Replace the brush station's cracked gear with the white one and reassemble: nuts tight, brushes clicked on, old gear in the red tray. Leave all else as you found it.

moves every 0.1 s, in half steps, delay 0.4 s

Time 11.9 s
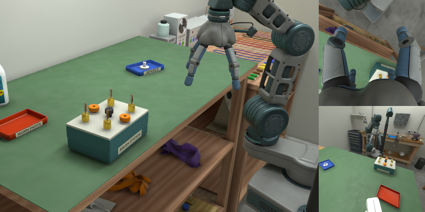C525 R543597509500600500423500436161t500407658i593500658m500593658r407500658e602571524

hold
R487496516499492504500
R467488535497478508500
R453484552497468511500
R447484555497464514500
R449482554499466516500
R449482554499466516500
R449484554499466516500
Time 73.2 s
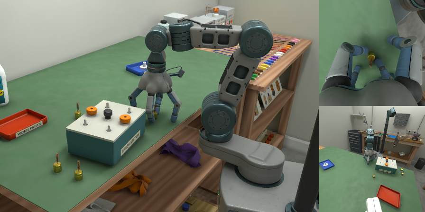C525 R502644531500600500474500404035t500473656i566500657m500527656r434500657e574573522

R500496503t500492501i494500500m500507500r503500499
R500458503i488500500r511500500
R500416500i488500500m500506499r512500500
R499394496i488500500r512500500
R497396492500508500500i488500500r512500500
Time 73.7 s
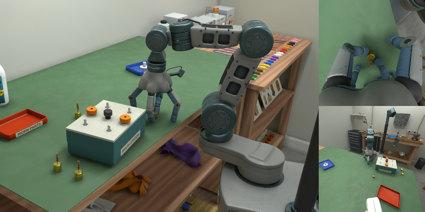C525 R502644530500600500474500403032t500475657i566500657m500526658r434500658e574573522

R493424487500542500500i488500500r512500500
R492452483500580500500i488500500r512500500
R487470473499600499500i488500500r513500500
R485476465499602499500t500502499i497500499m500497499r503500499
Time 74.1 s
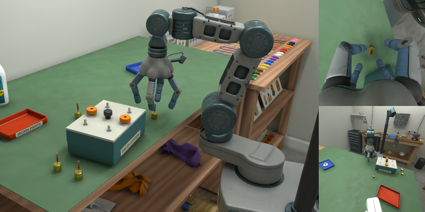C525 R502629530500600500474500404047t500467658i554500658m500533657r445500658e574573522

R480482458500602500500t500507497i491500497m500488496r509500497
R480486455501602499500t500501499i497500499m500498499r503500499
R480490452500602500500t500504499i490500498m500494498r510500498
R478490452500602500500t500495501i499500501m500507502r502500501
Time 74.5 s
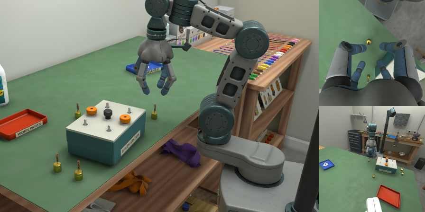C525 R501617526500600500431500428047t500467658i539500658m500533657r460500658e569572517

R479490450500602500500t500496501
R479492450500602500500i503500502r498500502
R479494453499602501500r499500501
R479494453499602501500
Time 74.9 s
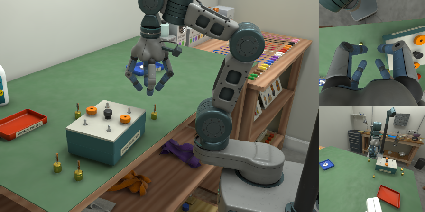C525 R496613517500600500400500495038t500471656i533500656m500527655r466500656e564572508

R479494453500602500500
R479494450500600500500
R480498455500600500500
R483504460501602501500
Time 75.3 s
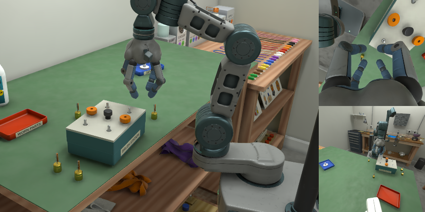C525 R492611506500600500424500565047t500467657i533500657m500533657r467500657e559571499

R483510460501602501500
R480512455499602501500
R479514453499602501500
R480514458500596500500
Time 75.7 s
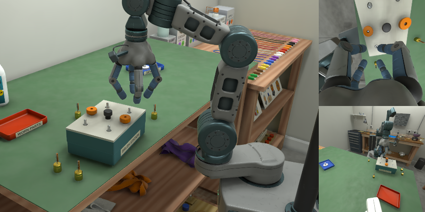C525 R487610496501600500489500599047t500467657i534500658m500533657r467500657e554570491

R490510473500560500500
hold
R500500500
R499498501500500500500
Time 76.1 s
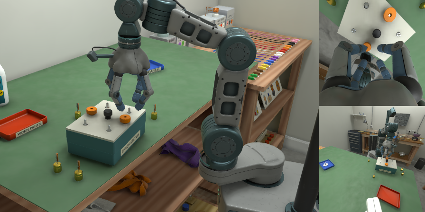C525 R483613487500600500561500579047t500467657i534500658m500533657r467500657e552570484

hold
hold
R501500501
hold
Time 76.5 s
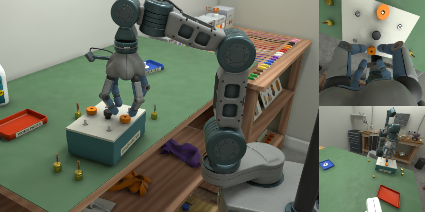C525 R482614483500600500580500561047t500467657i534500658m500533657r467500657e551570482

hold
R501522499501500501500t500504500i495500500m500496500r505500500
R503542497
R503538497t500504500i495500500m500496500r505500500
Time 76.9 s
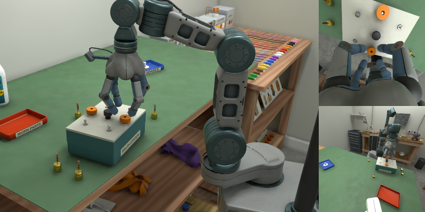C525 R482614483500600500580500560047t500467657i534500658m500533657r467500657e551570482

R500522500t500504500i495500500m500496500r505500500
R499510501t500504500i495500500m500496500r505500500
Rt500504500i495500500m500496500r505500500
Rt500504500i495500500m500496500r505500500
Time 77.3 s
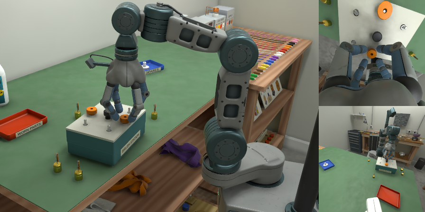C525 R482620483500600500580500560041t500470657i530500658m500530657r471500657e552570481

Rt500504500i495500500m500496500r505500500
Rt500504500i494500500m500496500r505500500
Rt500504500i500500499m500496500r500500499
Rt500502499i495500498m500497499r505500498
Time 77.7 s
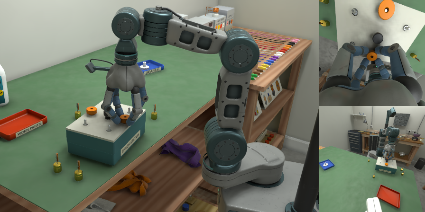C525 R482622483500600500580500560032t500475657i524500658m500526657r476500657e553570481

Rt500507496i486500493m500489494r514500493
Rt500512494i478500489m500481490r522500489
Rt500514493i476500487m500479488r524500487
Rm500480489
R500500500
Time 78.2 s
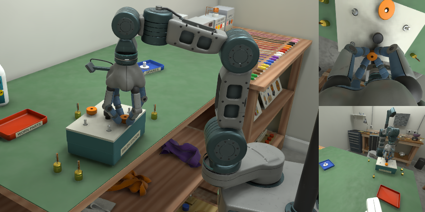C525 R482622483500600500580500560025t500478657i522500658m500522657r478500658e553570481

R500502500
Rr523500488
R500502500500492500500
R501504501500456500500
R501502501500416500500
R500502500500396500500
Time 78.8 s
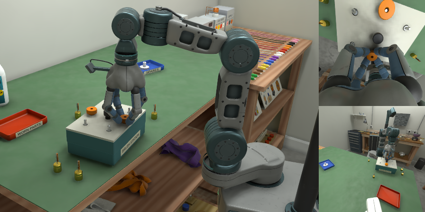C525 R482622483500600500580500560023t500480656i521500657m500521656r479500657e553570481

R501502501500392500500
R501502501500390500500
R500502500499390499500
R500502500499392499500
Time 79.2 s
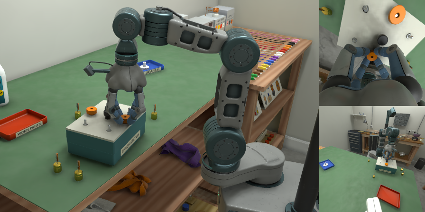C525 R482622483499600500557500582023t500480656i521500657m500521656r480500657e553570483

R501500501500392500500
R501500501500392500500
R500498500500392500500
R500498500500392500500
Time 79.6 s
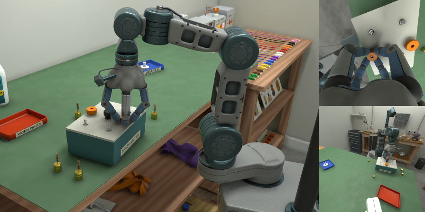C525 R482622483499600500481500598023t500480656i521500657m500521656r480500657e553570488

R501498501500392500500
R501498501500392500500
R501498501500392500500
R501498501500392500500
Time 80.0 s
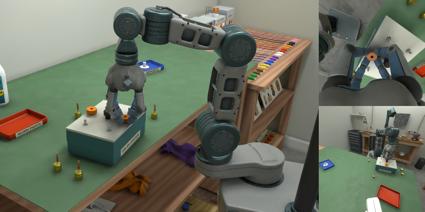C525 R482622483499600500416500555023t500480656i521500657m500521656r480500657e553570494

R500498500501392499500
R500498500501394499500
R501498501499394499500
R501498501499392499500
